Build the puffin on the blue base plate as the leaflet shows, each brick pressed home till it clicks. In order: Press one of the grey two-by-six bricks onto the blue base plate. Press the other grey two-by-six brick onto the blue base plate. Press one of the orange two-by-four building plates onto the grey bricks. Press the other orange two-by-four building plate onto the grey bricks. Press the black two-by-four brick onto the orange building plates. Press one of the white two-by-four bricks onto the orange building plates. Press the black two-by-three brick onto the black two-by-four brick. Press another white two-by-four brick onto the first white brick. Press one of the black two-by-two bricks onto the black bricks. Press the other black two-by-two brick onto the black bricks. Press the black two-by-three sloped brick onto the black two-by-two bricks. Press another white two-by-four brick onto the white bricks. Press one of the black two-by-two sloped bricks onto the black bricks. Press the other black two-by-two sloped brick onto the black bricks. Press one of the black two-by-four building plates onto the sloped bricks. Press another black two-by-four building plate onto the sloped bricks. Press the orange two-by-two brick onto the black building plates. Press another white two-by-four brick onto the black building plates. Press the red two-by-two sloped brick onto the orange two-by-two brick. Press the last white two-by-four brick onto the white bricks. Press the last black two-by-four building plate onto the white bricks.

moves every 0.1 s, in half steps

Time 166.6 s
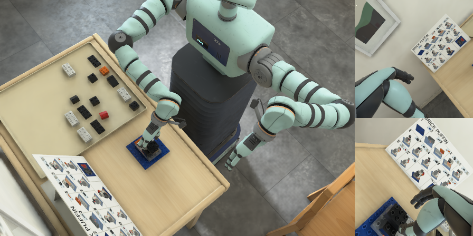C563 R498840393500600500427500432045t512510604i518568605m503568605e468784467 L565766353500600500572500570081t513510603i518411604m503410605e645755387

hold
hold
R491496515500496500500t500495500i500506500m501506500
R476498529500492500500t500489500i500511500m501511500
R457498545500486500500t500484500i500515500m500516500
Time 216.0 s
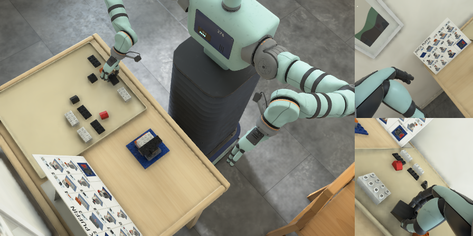C563 R454853473500600500424500435027t513518604i518557605m504558605e451790558 L565757353500600500572500570081t513510603i518411604m503410605e647741391

R537452437e478518431
R545468420e484540406
R550476413e490544393
R550478413
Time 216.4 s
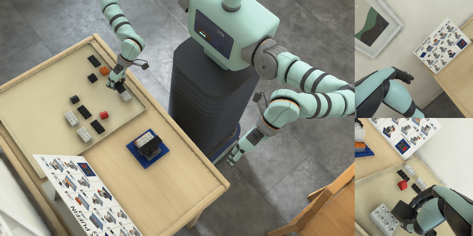C563 R463845457500600500424500435027t513518604i518557605m503558605e447797539 L565757353500600500572500570081t513510603i518411604m503410605e647741391

R551478415498500501500
R551480415
R552480414
R551480415
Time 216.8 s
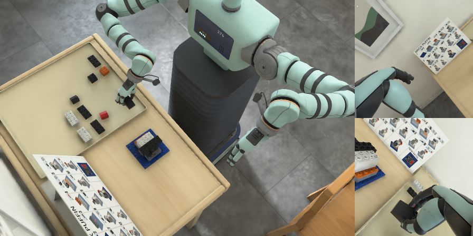C563 R474841437500600500424500435027t513518604i518557605m503558605e450803514 L565757353500600500572500570081t513510603i518411604m503410605e647741391

R550482413
R550482413
R551482415
R549486416
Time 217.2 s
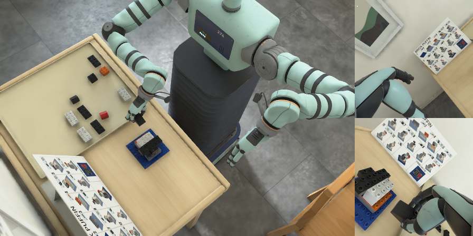C563 R485838417500600500424500435027t513518604i518557605m503558605e459803492 L565757353500600500572500570081t513510603i518411604m503410605e647741391

R547488417
R545490420e554482424
R540500431e549484439
R530510446
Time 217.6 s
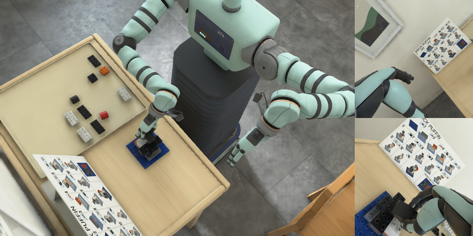C563 R496837399500600501424500435027t513518604i518557605m503558605e471800476 L565757353500600500572500570081t513510603i518411604m503410605e647741391

R516516469496500500500
R505518490
R500510500
R499502503
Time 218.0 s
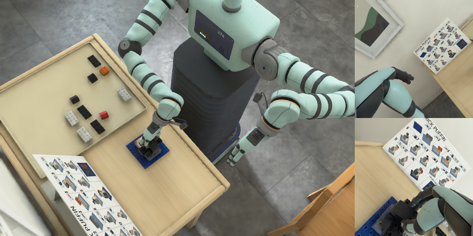C563 R498841394499600499424499436027t513518604i518557605m503558605e475800473 L565757353500600500572500570081t513510603i518411604m503410605e647741391

hold
hold
R498500501501502502500
R497504502
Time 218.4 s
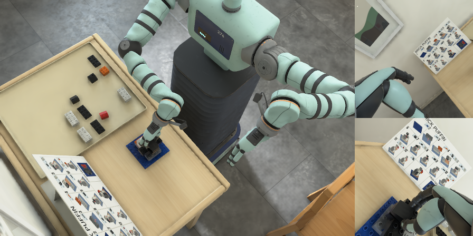C563 R498842394499600499423499436027t513518604i518557605m503558605e475800472 L565757353500600500572500570081t513510603i518411604m503410605e647741391

R499504503
R499504503
hold
hold
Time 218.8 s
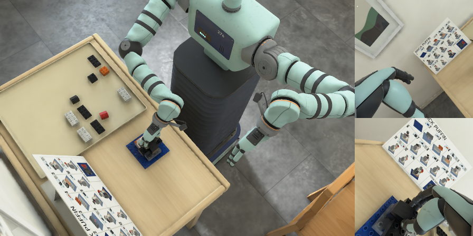C563 R498843394499600499423498436027t513518604i518557605m504558605e476801472 L565757353500600500572500570081t513510603i518411604m503410605e647741391

hold
R499496503
R499494503
R499494503
R500496504501500502500
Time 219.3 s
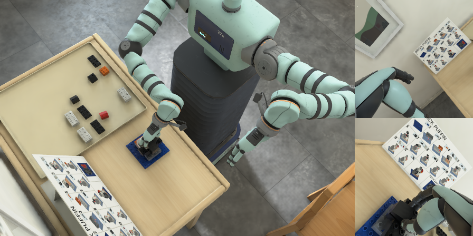C563 R498842393499600500423499436027t513518604i518557605m503558605e476801472 L565757353500600500572500570081t513510603i518411604m503410605e647741391

R500500504
R499502503
hold
hold
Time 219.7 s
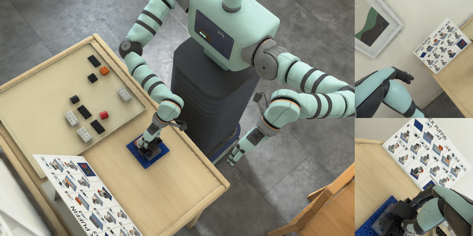C563 R498843394498600500423498436027t513518604i518557605m503558605e476801472 L565757353500600500572500570081t513510603i518411604m503410605e647741391

R499504503t503520494i499487496m500493498
R499510503t504530489i499480493m500490496
R498514504t504533487i499479492m500489496
R498518504i500478492m501488496
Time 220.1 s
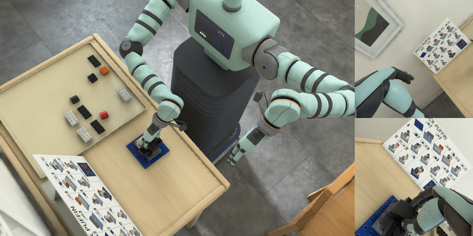C563 R498844394498600500423498436026t513519604i517557605m503558605e476801472 L565757354500600500572500570081t513510603i518411604m503410605e647741391

R498518504500500500500i500478492
R498520504
R498520504
R499518503
R499512503
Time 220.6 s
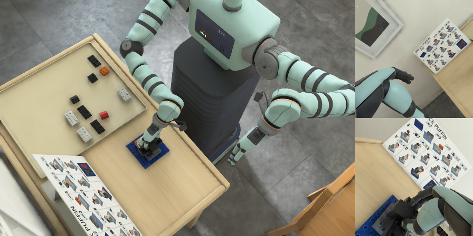C563 R498844394498600499423498436025t513519604i519557605m504558605e476802473 L565757354500600500572500570081t513510603i518411604m503410605e647741391

R499506503
R499502503
R499498503
hold
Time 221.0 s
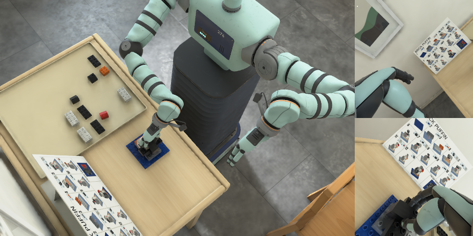C563 R497844394498600500423498436026t513519604i519556605m504557605e476802473 L565757353500600500572500570081t513510603i518411604m503410605e647741391

hold
R501498502t502526492i498484495m499492497
Rt500509498i499494498m500497499
R499496503t500499500i501500500m501500500
Rt500499500i501501500m501501500
R500494504t500499500i501502500m500502500
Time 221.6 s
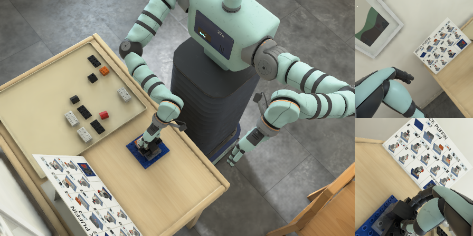C563 R497844394498600500423498436029t513516604i519558605m505558605e476801473 L565757353500600500572500570081t513510603i518411604m503410605e647741391

R502492503t500499500i500502500m500503500
R501484502t500495500i500505500m500505500
R499474503t500493500i499508500m499508500
R499468503t500495500m499506500
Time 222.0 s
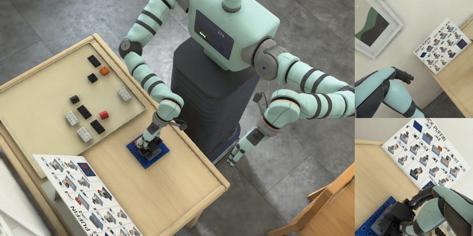C563 R498841394498600500423498436039t513512604i519563605m504564605e476800472 L565757353500600500572500570081t513510603i518411604m503410605e647741391

R500464504t500498500i499504500e496480493
R500470504i499502500
R499480503
R499488503t500501500
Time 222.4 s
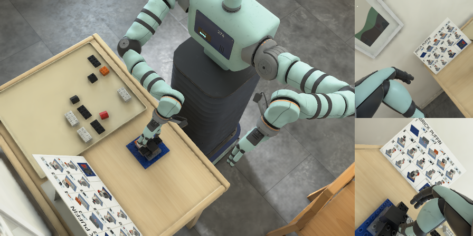C563 R497835394498600500423498436045t513510604i518567605m504567605e475797471 L565757353500600500572500570081t513510603i518411604m503410605e647741391

hold
hold
hold
R494498520500492500500t500495500i500505500m500506500
